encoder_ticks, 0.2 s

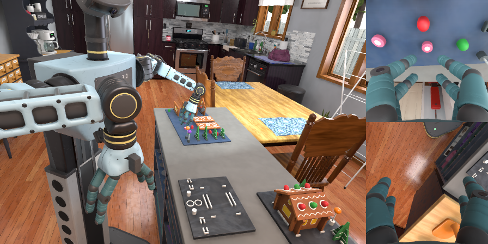R joints -15 102 30 134 -72 92 160, 331 -289 290, 0 0 -100, 36 93 0, 112, tips 19 -66 131, 19 66 131, -19 66 131, -19 -66 131. L joints 101 114 -125 90 -91 85 -80, 168 583 60, -29 -18 -94, 53 -85 0, 32, tips 19 24 131, 19 -24 131, -19 -24 131, -19 24 131. Torso joints 781. Base. Camera 557 -601 653, -29 86 -43, 93 35 8
1881,3205,2384,3576,1232,3099,3868,112,19,-66,131,19,66,131,-19,66,131,-19,-66,131,3195,3345,630,3076,1009,3014,1137,32,19,24,131,19,-24,131,-19,-24,131,-19,24,131,781,0,0,2048

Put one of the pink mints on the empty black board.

1880,3206,2385,3575,1232,3099,3868,112,19,-66,131,19,66,131,-19,66,131,-19,-66,131,3198,3317,577,3047,1026,2964,1133,32,19,24,132,19,-24,131,-19,-24,131,-19,24,131,781,0,0,2048
